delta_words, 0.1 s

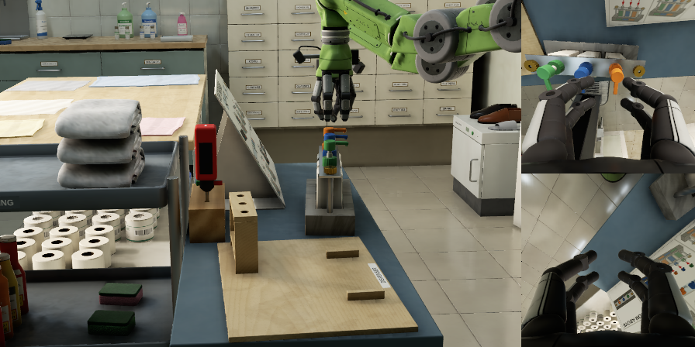R 180 350 1900, 0 100 0, -70 0 -72, 30, tips 19 -23 146, 18 23 147, -18 23 147, -18 -23 147. L 159 299 1646, 1 100 1, 5 -1 100, 40, tips 18 28 147, 18 -28 146, -18 -27 146, -18 28 147. Base. Camera 519, 0 26 97, 100 1 0

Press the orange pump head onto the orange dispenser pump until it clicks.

R right 0 tipaway 0 open 1t500500500i500500500m500500500r500500500 L left 12 up 9 near 54 tipnear 1 ccw 5 open 1i500500500m500500500r500500500 B500500500
